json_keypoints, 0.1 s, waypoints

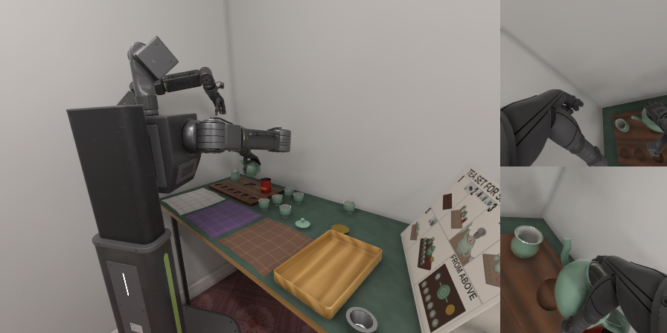R 594 -154 122, -1 0 -100, 96 -27 -1, 81, tips 13 -6 103, 18 101 96, 3 95 103, -11 93 100, -24 93 82. L 569 -17 439, 0 0 -100, -100 0 0, 81, tips 13 10 103, 18 -89 104, 3 -90 105, -11 -90 102, -24 -88 86. Base. Camera -581 -550 483, 91 31 -27, 30 -95 -6
{"right": {"points": [594.7, -153.0, 241.8, 545.1, -140.1, 122.2, 642.0, -167.2, 121.5], "thumb": [12.5, -6.3, 103.1], "index": [17.5, 100.8, 95.7], "middle": [2.9, 95.4, 102.7], "ring": [-11.2, 93.2, 100.3], "little": [-23.8, 93.0, 82.2]}, "left": {"points": [568.8, -17.4, 559.3, 518.3, -17.1, 439.4, 618.8, -17.1, 439.1], "thumb": [12.7, 10.3, 103.3], "index": [17.7, -89.1, 104.2], "middle": [3.4, -89.5, 105.2], "ring": [-10.5, -90.1, 102.1], "little": [-23.7, -87.9, 85.7]}, "base": [0.0, 0.0, 0.000]}

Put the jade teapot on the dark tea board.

{"right": {"points": [604.3, -135.4, 209.0, 559.5, -119.3, 88.8, 650.0, -151.2, 89.1], "thumb": [11.0, 11.0, 105.1], "index": [17.4, 99.6, 96.8], "middle": [3.7, 81.4, 104.7], "ring": [-10.0, 89.6, 100.7], "little": [-23.6, 93.4, 81.9]}, "left": {"points": [568.2, -17.3, 559.5, 517.7, -17.2, 439.5, 618.3, -17.2, 439.4]}, "base": [1.0, -0.2, 0.000]}
